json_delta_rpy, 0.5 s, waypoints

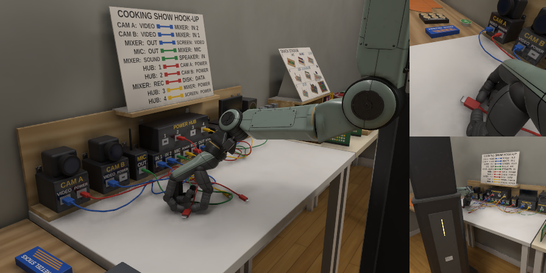R 394 -249 -1, 13 33 -93, 89 -46 -4, 5, tips 22 38 129, 24 71 131, 8 53 89, -13 48 80. Base. Camera 624 500 426, -33 -90 -27, -94 35 -1

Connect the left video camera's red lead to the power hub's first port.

{"arm": {"position": {"x": 0.0, "y": 0.1, "z": -0.2}, "grip": 0.00, "thumb": {"thumb_x": 3.5, "thumb_y": 24.4, "thumb_z": -13.4}, "index": {"index_x": 4.5, "index_y": -22.5, "index_z": -15.0}, "middle": {"middle_x": 0.0, "middle_y": -0.5, "middle_z": -7.8}, "ring": {"ring_x": 0.0, "ring_y": 0.0, "ring_z": -6.6}}, "base": {"forward": 0.1, "left": 0.0, "turn_left": 0.0}}
